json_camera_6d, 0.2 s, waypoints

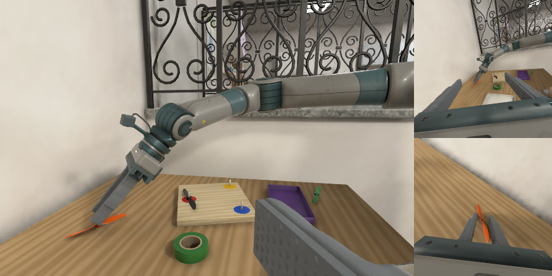R -233 163 493, -62 78 -13, -39 -16 91, 34. L -41 39 70, -21 -11 97, 98 0 21, 128. Camera 277, -1 -98 -18
{"right": {"position": [-0.233, 0.163, 0.493], "rotation": [-0.686, -0.608, -0.400, -0.388, -0.159, 0.908], "gripper": 0.034}, "left": {"position": [-0.041, 0.039, 0.070], "rotation": [0.018, -0.994, -0.104, 0.978, -0.005, 0.209], "gripper": 0.128}}

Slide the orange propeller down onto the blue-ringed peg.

{"right": {"position": [-0.237, 0.174, 0.493], "rotation": [-0.686, -0.608, -0.401, -0.388, -0.161, 0.908], "gripper": 0.028}, "left": {"position": [-0.041, 0.038, 0.070], "rotation": [0.020, -0.994, -0.104, 0.978, -0.003, 0.209], "gripper": 0.128}}
